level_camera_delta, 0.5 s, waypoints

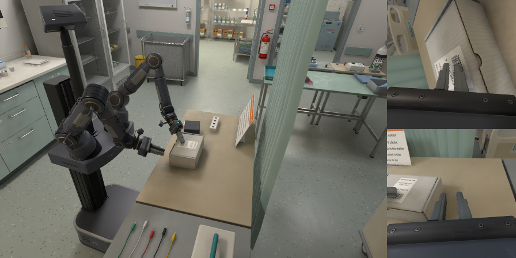R -147 784 970, 93 37 -1, -1 0 -100, 18. L -46 849 1163, 45 60 -66, -37 80 47, 8. Base. Camera 1771, 1 55 84, 100 -3 0

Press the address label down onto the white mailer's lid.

R501500500 L533494492501500501502 B500500500
